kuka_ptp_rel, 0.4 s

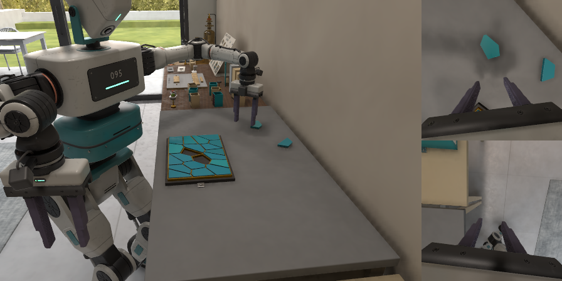R joints 109 80 -96 108 -83 100 -92, 389 -421 141, 0 0 -100, -86 -50 0, 55. L joints 93 82 -93 103 91 -90 106, 400 454 63, -1 -1 -100, 100 -9 -1, 69. Torso joints 297. Base. Camera 838 -666 568, -42 79 -45, 88 47 0

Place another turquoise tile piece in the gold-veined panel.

R: PTP_REL {A1 0.00, A2 0.05, A3 0.01, A4 0.02, A5 0.00, A6 0.00, A7 -0.03}
L: PTP_REL {A1 -3.38, A2 -1.62, A3 0.56, A4 -17.14, A5 -0.27, A6 2.61, A7 1.53}
